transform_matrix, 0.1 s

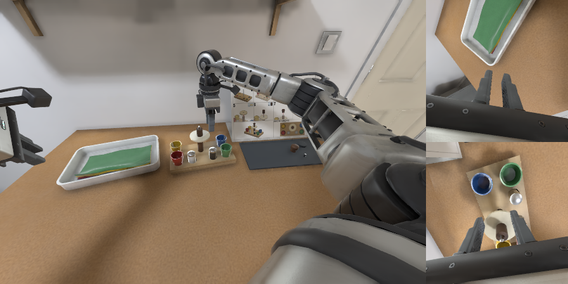R 499 -314 153, 0 0 -100, -91 42 0, 46. L 521 135 221, 50 0 -87, -87 0 -50, 18. Base. Head -35 38. Camera 110 -50 432, 64 -46 -61, -58 -81 0
right matrix: -0.417 -0.909 0.004 0.499 -0.909 0.417 0.004 -0.314 -0.005 -0.002 -1.000 0.153; gripper: 0.046
left matrix: 0.000 -0.866 0.500 0.521 -1.000 -0.001 -0.001 0.135 0.002 -0.500 -0.866 0.221; gripper: 0.018
base: 0.000 0.000 0.000
head: -0.619 0.658

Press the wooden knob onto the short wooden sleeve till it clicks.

right matrix: -0.417 -0.909 0.003 0.497 -0.909 0.417 0.003 -0.317 -0.004 -0.001 -1.000 0.154
left matrix: 0.001 -0.866 0.500 0.521 -1.000 -0.001 -0.001 0.135 0.002 -0.500 -0.866 0.221
base: 0.000 0.000 0.001
